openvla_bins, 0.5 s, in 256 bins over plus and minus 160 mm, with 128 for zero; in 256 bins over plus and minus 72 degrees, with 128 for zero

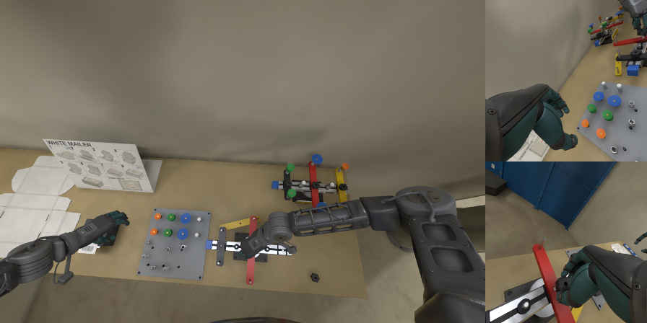R 38 346 714, 0 39 92, -84 51 -21, 28, tips 15 26 124, 23 68 125, 6 68 125, -10 43 56. L -455 252 650, -1 40 92, -56 75 -33, 45, tips 15 -17 124, 21 -77 126, 4 -77 125, -12 -77 122. Base. Camera 1795, 0 -40 -92

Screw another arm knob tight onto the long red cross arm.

128 130 130 127 128 128 33 128 128 128 128 128 128 128 128 128 128 128 128 128 128 128 128 128 128 120 128 128 128 128 128 128 128 128 128 128 128 128 128 128 128
